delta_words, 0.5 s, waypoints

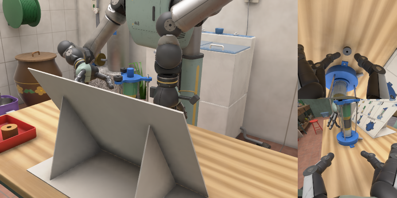R -178 346 1019, 57 34 -74, -79 0 -61, 70, tips 0 -44 145, 23 103 129, 0 43 146, -23 102 129. L 59 395 775, 0 100 0, -48 0 -88, 35, tips 0 27 144, 23 -103 129, 0 -26 146, -23 -96 135. Camera 438, 1 35 94, 100 -2 0

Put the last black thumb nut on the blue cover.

R right 0 open 1t500499500i500500500m500500500r500500500 L right 1 down 26 near 1 close 9t500496500i500501501m500505500r500494495
